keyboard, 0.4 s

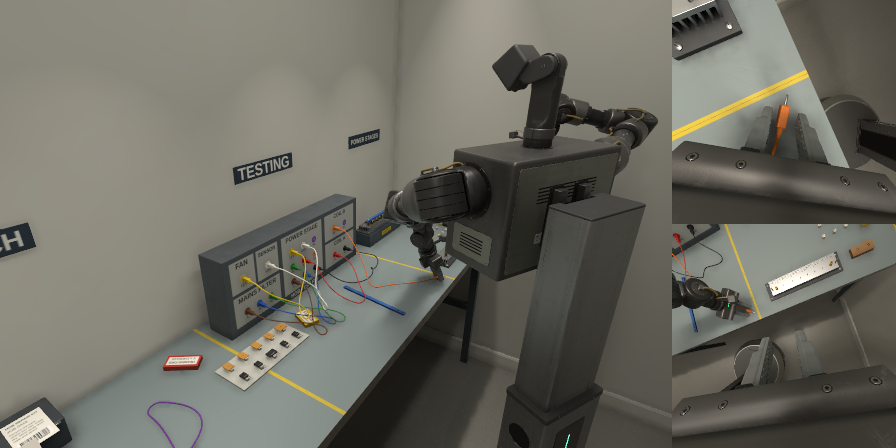R 647 396 1430, -34 91 25, 69 6 72, 30. L 399 789 1384, 40 91 12, 30 0 -95, 30. Base. Camera 807, -1 37 93, 100 2 0

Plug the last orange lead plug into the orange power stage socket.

L> w1 x30
